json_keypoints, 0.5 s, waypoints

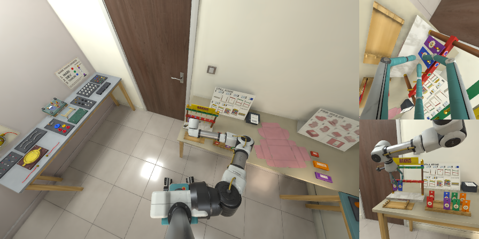R 643 -171 148, 48 -15 -87, 82 -26 50, 21, tips 0 -17 200, 15 9 200, -14 9 200. Base. Camera 48 -9 1196, 53 -1 -85, -3 -100 0
{"arm": {"points": [585.4, -153.5, 252.2, 625.7, -165.9, 138.0, 659.9, -176.9, 158.7], "thumb": [0.0, -17.2, 199.9], "index": [15.0, 8.6, 199.8], "middle": [-14.5, 8.7, 199.5]}, "base": [0.0, 0.0, 0.000]}

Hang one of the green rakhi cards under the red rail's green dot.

{"arm": {"points": [491.2, -309.9, 267.9, 508.6, -315.7, 147.5, 545.6, -328.4, 160.5], "thumb": [0.0, -17.3, 199.8], "index": [14.4, 7.9, 199.7], "middle": [-14.6, 8.8, 199.5]}}
